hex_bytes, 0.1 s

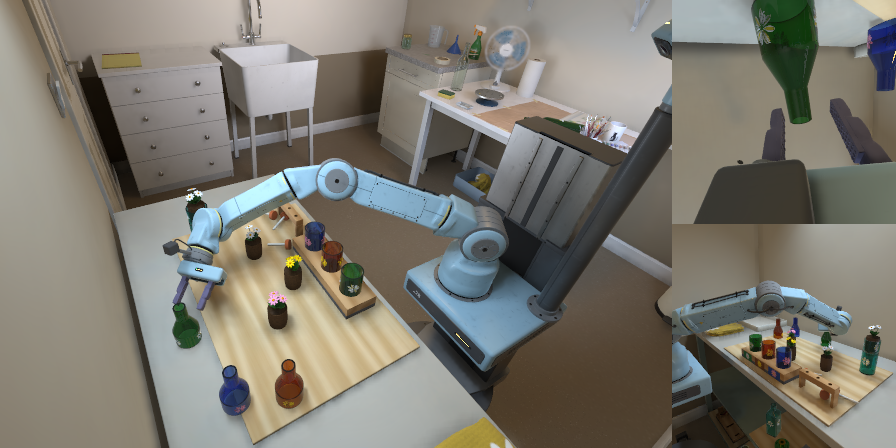R -311 660 530, -20 41 -89, 98 0 -22, 46. Base. Camera 762, 4 62 78, 100 -6 0

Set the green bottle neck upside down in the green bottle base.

8028098568008008005B2800800800
